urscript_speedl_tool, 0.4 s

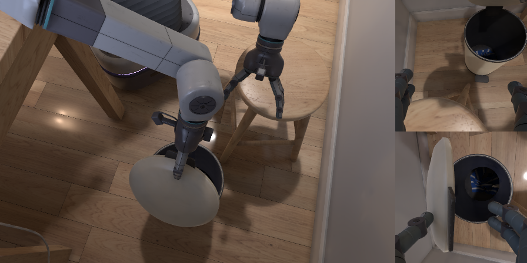R -34 664 176, -16 95 -26, 24 29 93, 75, tips 0 -47 145, 12 45 146, -12 46 147. L 143 679 326, -12 85 -51, -93 8 35, 126, tips 0 75 145, 12 -74 147, -12 -74 147. Camera 1217, 0 94 34, 100 0 0

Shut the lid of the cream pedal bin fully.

speedl(in_tool([-0.007, 0.170, 0.110, 0.38, 0.04, 0.30]), a=5) # right
rq_move(104) # right
set_thumb([0.000, 0.000, 0.000]) # right
set_index([0.000, 0.000, 0.000]) # right
set_middle([0.000, 0.000, 0.000]) # right
speedl(in_tool([-0.111, -0.142, -0.136, -0.01, -0.14, 0.09]), a=5) # left
rq_move(0) # left
set_thumb([0.000, 0.000, 0.000]) # left
set_index([0.000, 0.000, 0.000]) # left
set_middle([0.000, 0.000, 0.000]) # left
